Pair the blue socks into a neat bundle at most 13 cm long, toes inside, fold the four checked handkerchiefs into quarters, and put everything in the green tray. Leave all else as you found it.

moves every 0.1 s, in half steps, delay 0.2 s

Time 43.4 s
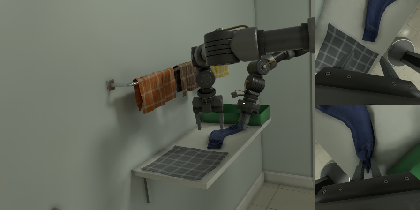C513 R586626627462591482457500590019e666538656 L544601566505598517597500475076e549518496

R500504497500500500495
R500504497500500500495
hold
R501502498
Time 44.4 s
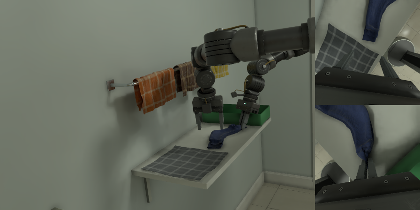C513 R585625627463591482457501590006e666537656 L543601566505598517597499475076e549518496

R489466495504496495500
R488466493504496495500
R484464491506494495500
R484468491510494493500 L500500497
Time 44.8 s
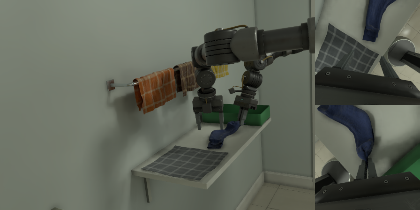C513 R583618626465592483455500589006e662533655 L543601566504599517597500475076e549518497

R480468490513494492500 L496502495503502500500
R477470488516492492500 L494502491503504500500
R473472486519492491500 L493504485504504498500
R471472486520492493500 L493504482
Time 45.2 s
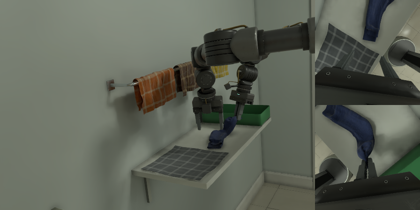C513 R580612624471595489451495587006e654527651 L543602565505598518596500473076e549518495

R472476484520492493500 L490506480503502500500
R473480483520492493500 L490504480503502500500
R476486482520492493500 L491504481504504498500
R476490482520490493500 L491504481506504499500
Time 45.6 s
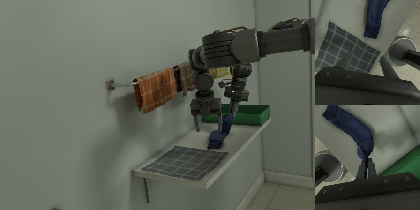C513 R574608621476597500446487583006e646522645 L541602562506598519596500472076e548519492

R477494484524490490500 L491506481506504499500
R479494485527490490500 L491506479504502498500
R479494482527488490500 L491506479504504498500
R479496482527488490500 L488506479504504498500
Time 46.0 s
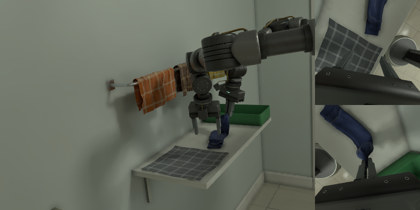C513 R569606618482597516439477576006e633518630 L539604558507597523595500469076e546521485

R480496483530488490500e452488416 L490504480506504499500
R481496481530488490500e456486414 L488504479506504499500e494500474
R481494479527488490500e460494412 L491504479
R480496476526490492500 L491504481504502498500
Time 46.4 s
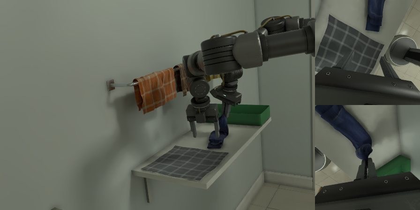C513 R565605614487593533431468564006e623516614 L537605554509596526594500466076e545522479

R482502474522490494500 L493506482504504498500
R483508473517492497500 L492504484
R482514470516492499500 L492504484503502500500
R482520470516492499500 L495504486504502498500
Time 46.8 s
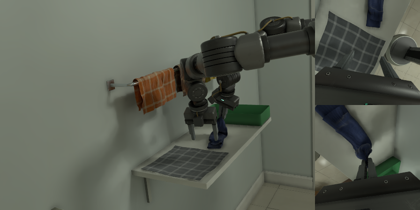C513 R561605609489588546425462554006e618518598 L535606550511595528593500464076e545522474

R482522470514492498500 L494502488504502498500
R480520470510492500500e497558446 L495502489503502500500
R477520471506494502500e507572463 L496502492
R494524488506498499500e510568483 L498502493500502500500
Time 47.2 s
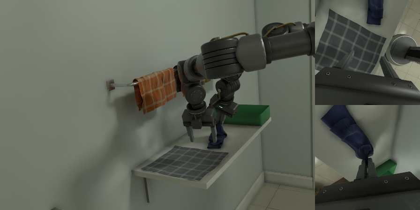C513 R556609602487583554422458546006e616526584 L534606547512595530593500463076e544523471

R506522499505500496500e509548494
R505516504e507530500 L498500499
Re504514501
L501500498501500498500
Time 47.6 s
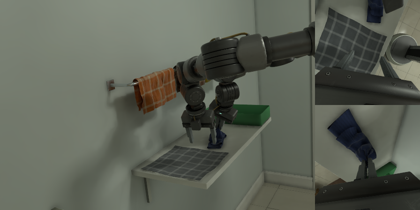C513 R556613600488582556421458545006e618537582 L533607546512595530593500462076e544523470

R498498499
hold
hold
R500500497500500500510
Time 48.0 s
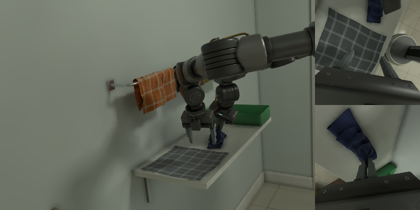C513 R556613600488582556421458545006e618537582 L533607546513594531593500462076e544523470

R498500496500500500522e501504498
R498498493e503508500 L500500500
R496498495500500500525e503510502
R493496492e502508501
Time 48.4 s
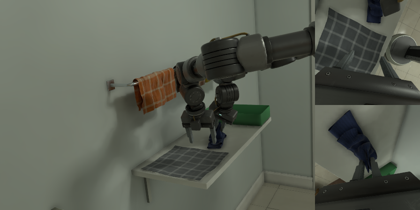C513 R556613599488582556421458545028e618538582 L533607546513594531593500462076e544523470

R494494491500500500516e502506501
R496490492e502504501
R498488493500500500508e500500503
R498486496
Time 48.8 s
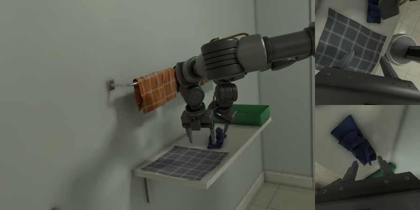C513 R555612598488582556421458545058e618539582 L533607546513594531593500462076e544523470

R498484499
hold
hold
hold
